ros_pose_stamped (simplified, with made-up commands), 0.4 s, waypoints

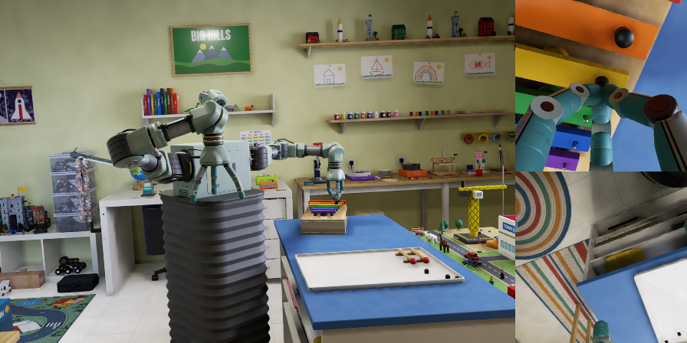R 443 -275 331, 0 0 -100, 0 100 0, 142, tips 0 -82 147, 71 41 147, -71 41 147. L 40 732 136, 0 0 -100, 11 99 0, 0, tips 0 7 147, 6 -3 147, -5 -3 148. Base. Camera 1637 -1097 557, -77 63 -11, 64 77 -5
right_pose: {position: {x: 0.4430, y: -0.2747, z: 0.3311}, orientation: {x: 0.000, y: -1.000, z: 0.000, w: 0.001}}
right_gripper: {position: 0.1421}
right_thumb: {thumb_x: 0.0000, thumb_y: -0.0818, thumb_z: 0.1467}
right_index: {index_x: 0.0707, index_y: 0.0408, index_z: 0.1467}
right_middle: {middle_x: -0.0707, middle_y: 0.0408, middle_z: 0.1467}
left_pose: {position: {x: 0.0400, y: 0.7317, z: 0.1358}, orientation: {x: -0.056, y: -0.998, z: -0.002, w: 0.001}}
left_gripper: {position: 0.0000}
left_thumb: {thumb_x: 0.0000, thumb_y: 0.0073, thumb_z: 0.1468}
left_index: {index_x: 0.0061, index_y: -0.0030, index_z: 0.1471}
left_middle: {middle_x: -0.0055, middle_y: -0.0029, middle_z: 0.1476}
base: {forward: 0.0000, left: 0.0000, turn_left: 0.000}

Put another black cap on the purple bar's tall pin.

right_pose: {position: {x: 0.4431, y: -0.2741, z: 0.3310}, orientation: {x: 0.000, y: -1.000, z: 0.000, w: 0.001}}
left_pose: {position: {x: 0.0401, y: 0.7329, z: 0.1348}, orientation: {x: -0.056, y: -0.998, z: -0.002, w: 0.001}}
left_thumb: {thumb_x: 0.0000, thumb_y: 0.0043, thumb_z: 0.1448}
left_index: {index_x: 0.0010, index_y: 0.0000, index_z: 0.1442}
left_middle: {middle_x: -0.0006, middle_y: 0.0009, middle_z: 0.1436}
base: {forward: -0.0001, left: 0.0001, turn_left: 0.000}
